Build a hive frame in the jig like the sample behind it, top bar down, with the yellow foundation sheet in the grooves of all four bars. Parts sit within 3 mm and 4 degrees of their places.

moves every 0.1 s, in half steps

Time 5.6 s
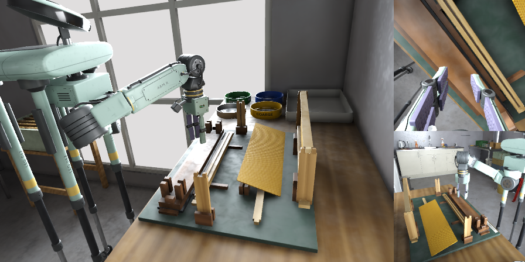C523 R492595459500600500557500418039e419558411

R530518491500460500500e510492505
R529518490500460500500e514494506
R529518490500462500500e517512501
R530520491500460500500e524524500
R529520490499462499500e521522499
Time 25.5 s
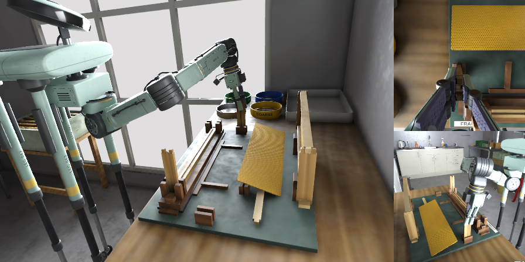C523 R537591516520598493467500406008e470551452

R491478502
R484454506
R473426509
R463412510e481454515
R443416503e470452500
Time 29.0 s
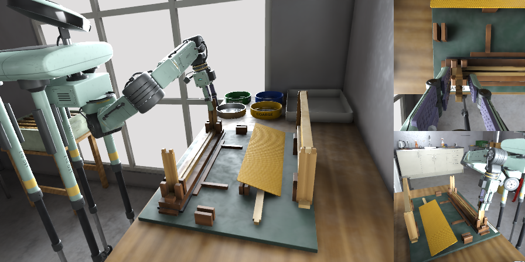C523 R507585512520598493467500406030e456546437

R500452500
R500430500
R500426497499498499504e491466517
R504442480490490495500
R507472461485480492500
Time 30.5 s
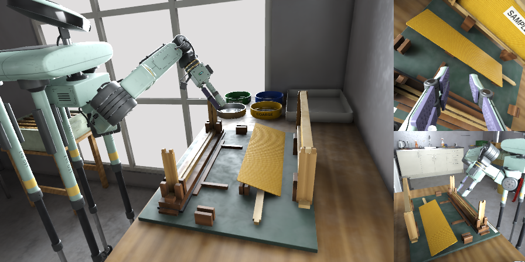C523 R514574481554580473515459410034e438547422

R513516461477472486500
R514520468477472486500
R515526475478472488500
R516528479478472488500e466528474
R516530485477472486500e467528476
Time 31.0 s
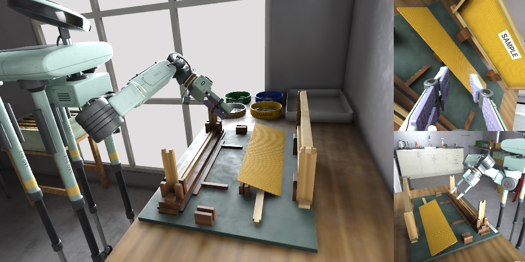C523 R518580473570566473530439427034e429555415

R515530489477472486500e468530477
R516532491477470486500e466534477
R516530491479472486500
R516532491478472488500
R516532491477470486500
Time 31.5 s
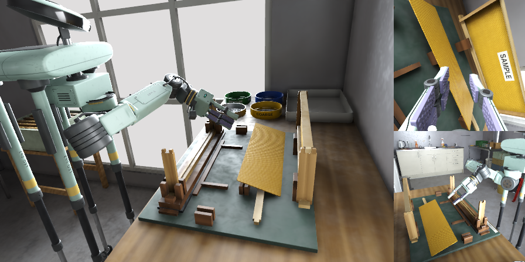C523 R522588471583552481538422451034e421564409

R516530491477472486500
R513530491479472486500
R516532491477470486500
R515534489478472488500
R516542491479474486500e461540490
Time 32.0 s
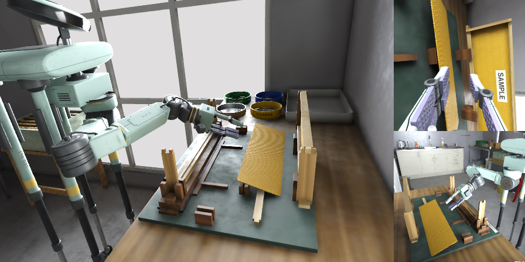C523 R526596468592539494537410478034e410575405

R514552492481476488500e464546490
R507556496488484492500e479552495
R503552497
R500532500500498500500
R500514500
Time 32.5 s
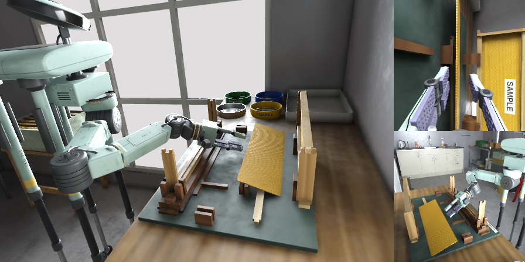C523 R528608467594534500534407488034e406586404

hold
hold
R514504495500500500494
R530510489
R539516486
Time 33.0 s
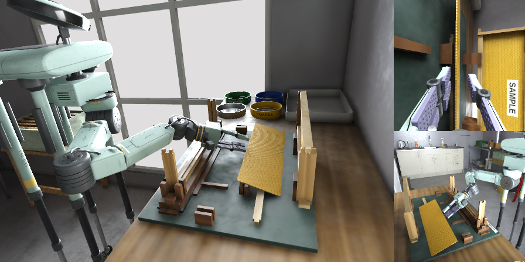C523 R532609466594534500534407488028e407587404

R539516486
R537516487
R533514489
R520508492
hold
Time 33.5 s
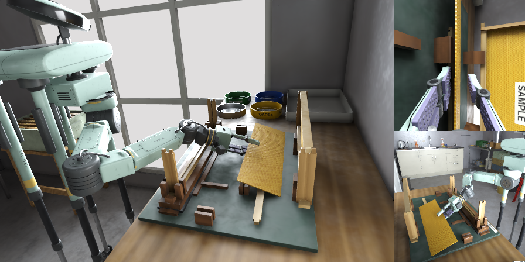C523 R539612463594534500534407488028e412590405

hold
R499500499500500500472
R500500500
hold
hold
hold
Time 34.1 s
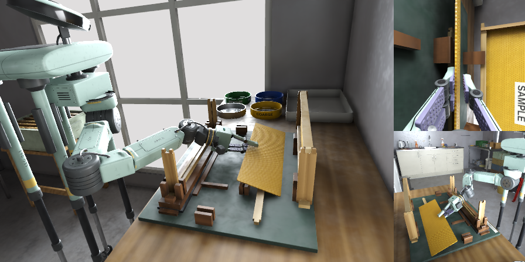C523 R539612464594534500534407488007e413590405

hold
hold
hold
hold
hold
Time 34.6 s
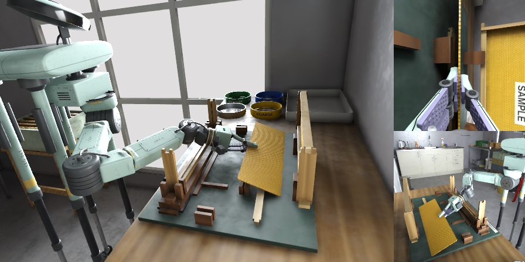C523 R539612464594534500534407488002e413590405

R499496499
R497478500
R497456500501500501500
R489440497504500510500e490410501
R478434493505500517500
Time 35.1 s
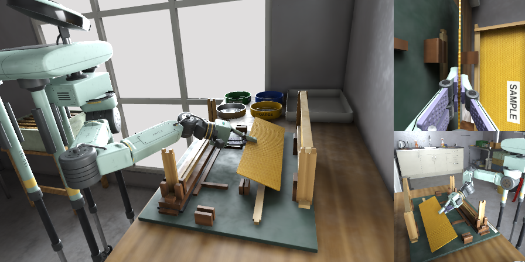C523 R538605463593537501537408487002e412581405

R465426491507500526500
R458424490510500532500e459378524
R458426490513500535500e468424518
R458428490513500535500e486474508
R458428490513500535500e495480507
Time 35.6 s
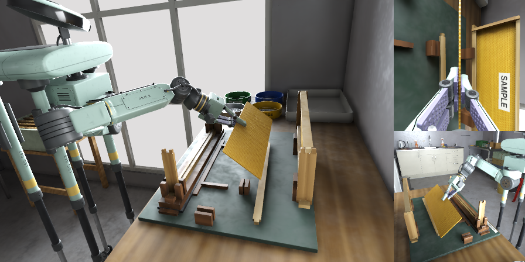C523 R528586461579561505560423479002e404556409

R457428491513500535500e501474510
R457426491511500536500e518484508
R457430491511500536500e528490507
R457430488511500536500e535486509
R457428488511500536500e542486510
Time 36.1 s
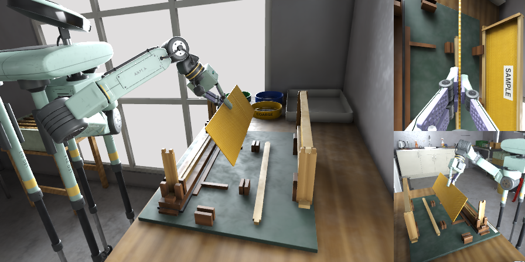C523 R516567459557581513581448472002e408551411

R457428488511500536500
R457430488511500536500
R452430489511500536500
R446434495511500536500
R435454503511500536500e509462524
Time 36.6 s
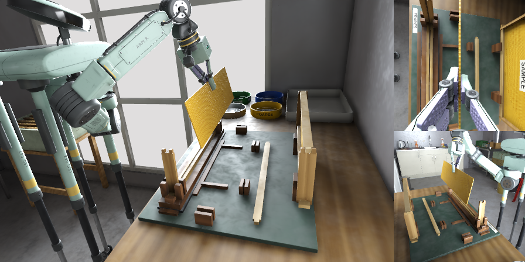C523 R504548457529593523593479469002e416542417

R427476512508500533500e494472514
R430492515504502529500e487486507
R444504513503502521500e489496500
R470508506e493502498
Re499500499
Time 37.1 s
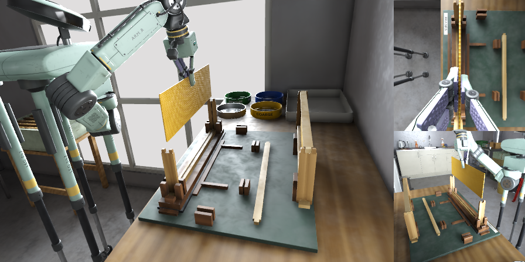C523 R489546460510596527595499467002e413539418

hold
hold
hold
hold
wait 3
R500510500
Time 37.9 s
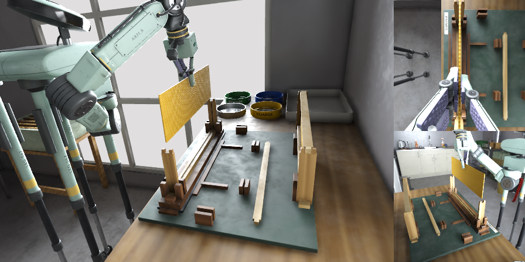C523 R489546460510596527595500467002e413539418

R499518501
R499520501
R500516500
R500516500
R500514500
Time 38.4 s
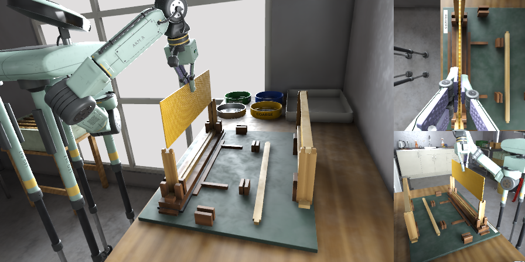C523 R489551460510596527594499467002e413542416

R500514500
R500512500
R500514500e496502498
R500514500
hold
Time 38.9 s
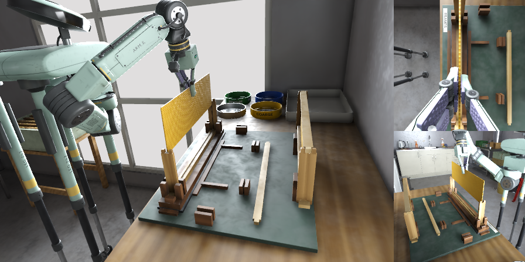C523 R489555461510596527595500467002e412543415

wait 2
R500500500
hold
R501506499
R500516497501498501500
R497526497503498500500
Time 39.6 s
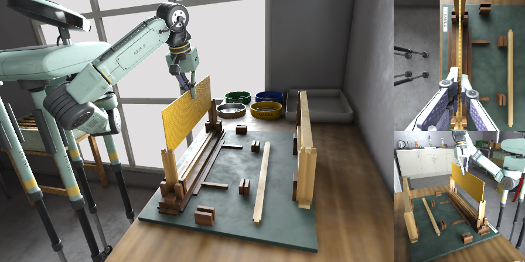C523 R489557460509596528595500468002e412545415

R497530497
R497536497501500499500e486520488
R499546499e486522488
R500556500e486528485
R500562500e489532485
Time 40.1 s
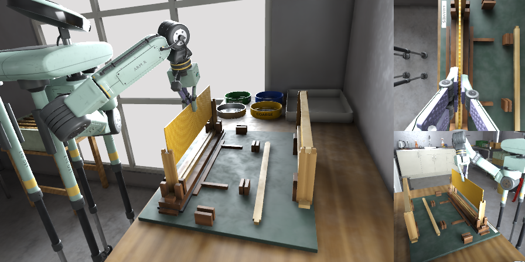C523 R489569460510595529595500468002e409551411

R500562500e489532485
R500560500e491532487
R500552500e493526490
R500540500e493520493
R500532500
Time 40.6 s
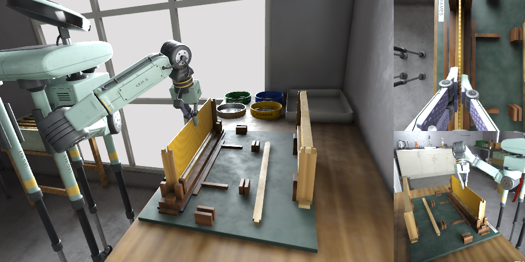C523 R489580460510595529595499468002e407558408

R500530500
R501528499
R501522499
hold
hold
R501502499
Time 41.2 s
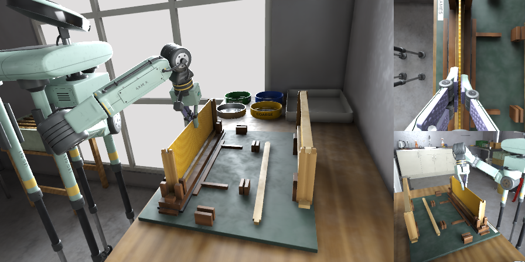C523 R489582460511595529595499468002e407559408

R501484499
R501464499e504478507
R500444500e505466512
R497432500e507462513
R497442500e508470512
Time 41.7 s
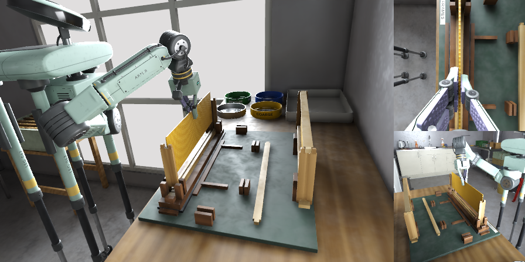C523 R489573460510595528595500468002e408554410

R501454499e507476510
R501456499e508476512
R500452500e508474512
R499452501e508476512
R500452500e509476513
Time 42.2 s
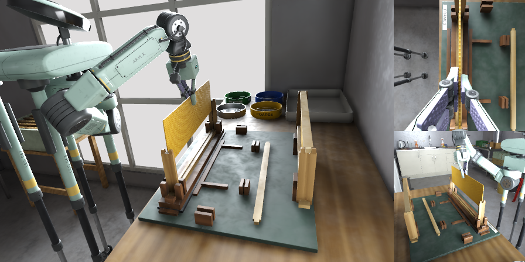C523 R489562460510595529595500468002e410548413

R500454500e509476513
R500454500e508474514
R500454500
R500456500
R501460501
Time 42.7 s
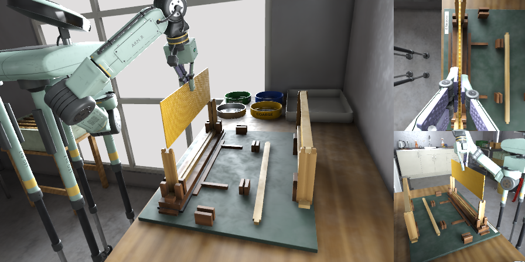C523 R489549460510595529595500468002e413542416

R501474501
hold
hold
hold
R499500501499502501500
R500498503496502501500
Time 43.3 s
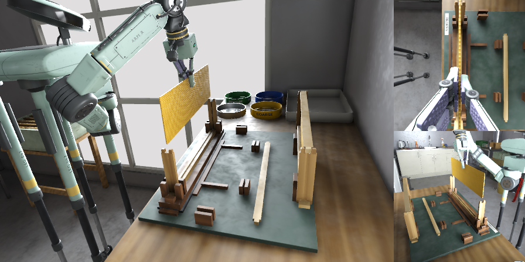C523 R489546460510595528595500468002e414540417

hold
hold
hold
R501508501
R503516503e493504495
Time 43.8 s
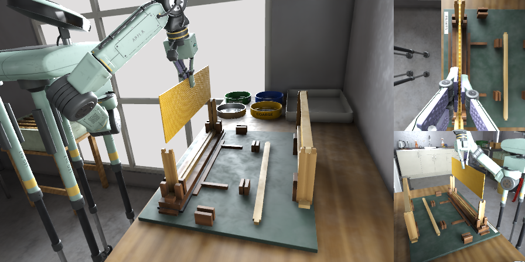C523 R489547460510596527594500467002e414540418

R501520501
R500516500
R500516500
R500514500
R499514499
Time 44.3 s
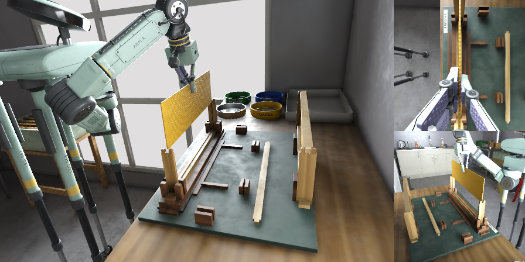C523 R489552461510596527594500467002e413542416

R499514499
R500514500
R500514500
hold
hold
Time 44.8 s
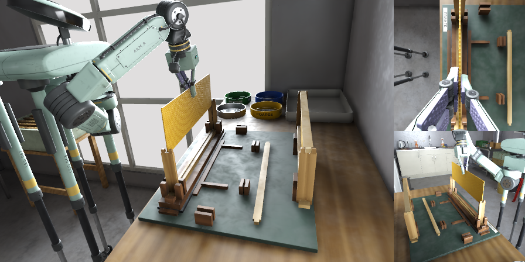C523 R489555460510596527594500467002e412544415

hold
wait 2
R500512500501500499500
R499524499e488512492
R499530496503500500500e486516491
R499530496503500500500
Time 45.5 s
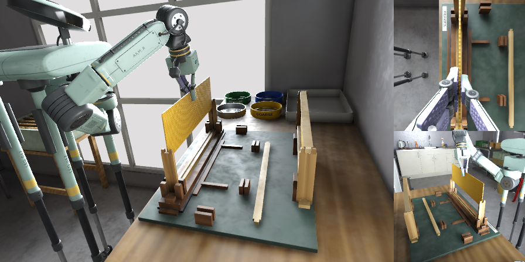C523 R489559460510596528594500467002e411546414

R500540497
R500552500
R500560500e486530485
R500562500e485528487
R500560500e485530487
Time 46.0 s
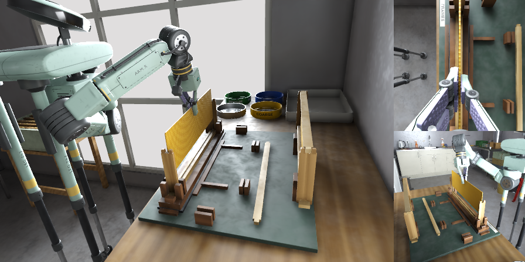C523 R489573460510595529594500467002e408553410

R500556500e488530487
R500544500
R500530500
R500522500
R499518499
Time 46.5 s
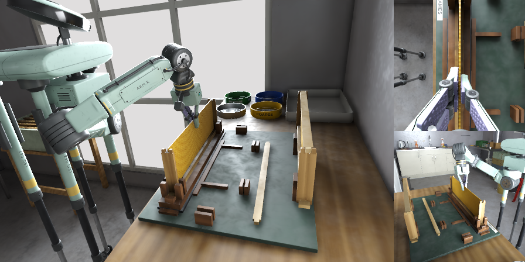C523 R489583460510595529595500467002e407559408

R499512499
hold
hold
hold
R500506500500500500522
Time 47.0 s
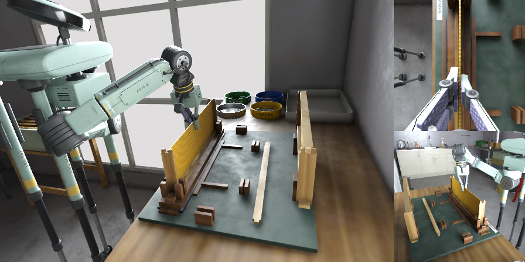C523 R489584460511595529594499467003e406560408

hold
hold
hold
hold
hold
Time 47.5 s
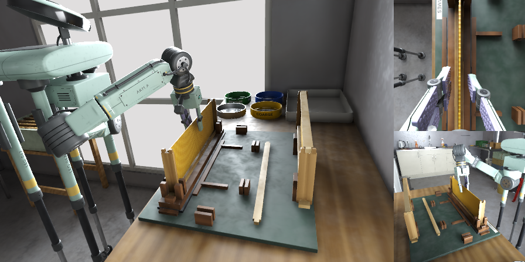C523 R489585460511595529594499467028e406560408

R500486500
R500464500e504478507
R500442500e507464513
R501428499e512458516
R520440490496500501510
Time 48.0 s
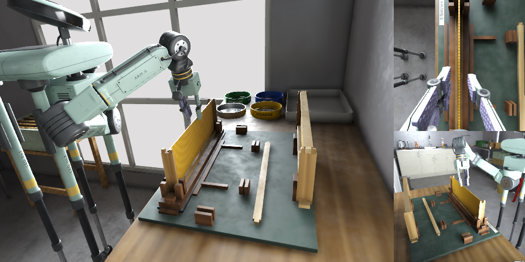C523 R489572460511595529594499467028e408554410

R549468471491500502500
R574502456488500505500e561480520
R587528450486500505500e567490520
R587548453486498505500e566500518
R583560457487498504500
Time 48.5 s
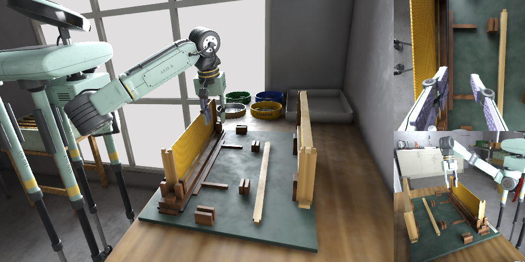C523 R509576449506598519595501468038e423550415

R580570460486500502500
R578576461486500502500e560522515
R577576462486500502500e560522518
R578578461486498502500e563524521
R575576464486498502500e563526524
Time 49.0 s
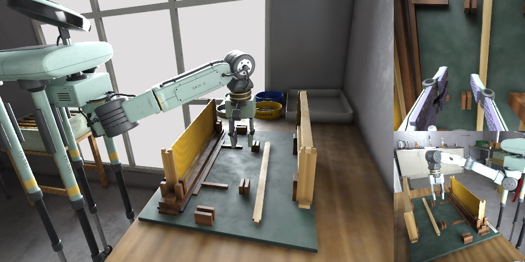C523 R529595439502600508595501469038e439556419

R575574464486500502500e564528528
R566564469489500502500e554528529
R551550475492500500500e543522523
R533536483494500500500
hold
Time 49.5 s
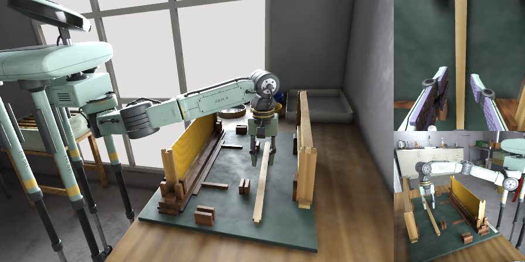C523 R542608432499600501595501469038e453562426

hold
R500500500
hold
R500508500
R500520500
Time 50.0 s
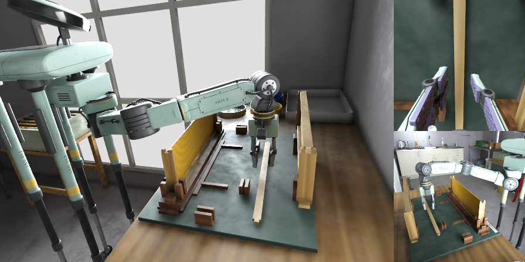C523 R542609432500600500595500469038e453562426

R500530500
R500536500
R500534500
R500532500
R500524500
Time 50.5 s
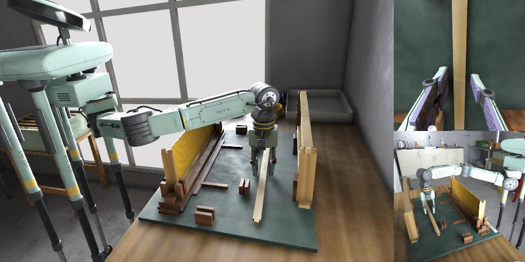C523 R542618432500600500595500469038e452567424

hold
hold
R500498500499498499462
hold
R500500500500500500500
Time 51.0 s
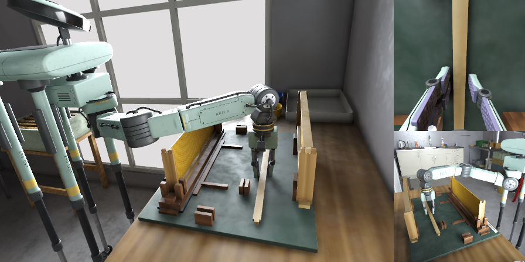C523 R542618432501600500595499470027e452568424

hold
hold
hold
hold
hold
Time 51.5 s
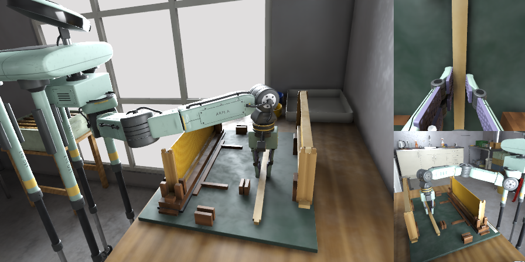C523 R542618432500600500595500469019e452568424

R501496501
R500476503e500480506
R496452504
R477430513
R458424522
